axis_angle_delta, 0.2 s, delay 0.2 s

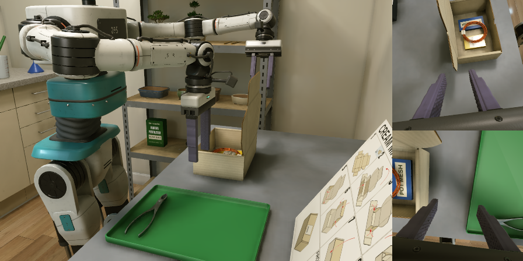R 467 -217 117, 0 0 -100, -18 -98 0, 78. L 616 181 227, -3 -48 -88, -99 12 -3, 45. Base. Camera 626 -1027 454, -19 93 -32, 98 20 -1

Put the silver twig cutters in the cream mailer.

right position: -2.9 -6.1 -1.3; rotation: -0.01 0.01 1.00 28.1; gripper: 6.4
left position: 0.0 0.0 0.1
